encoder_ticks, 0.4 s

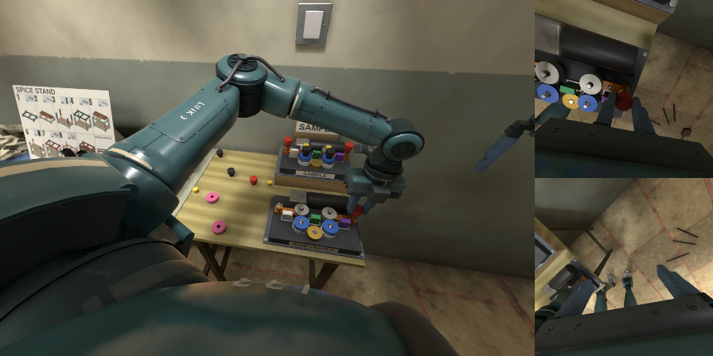R joints 105 31 -88 71 -81 104 -138, 547 -194 263, 0 0 -100, 0 -100 0, 110. L joints 101 14 -107 88 101 -76 100, 464 17 97, 0 0 -100, 49 -87 0, 28. Torso joints 347. Base. Camera 97 47 479, 59 42 -69, 58 -81 0
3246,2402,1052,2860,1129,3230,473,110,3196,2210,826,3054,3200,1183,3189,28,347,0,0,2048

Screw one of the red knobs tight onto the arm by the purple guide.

3247,2402,1052,2859,1129,3231,474,110,3173,2219,859,3058,3173,1159,2591,22,346,0,0,2048
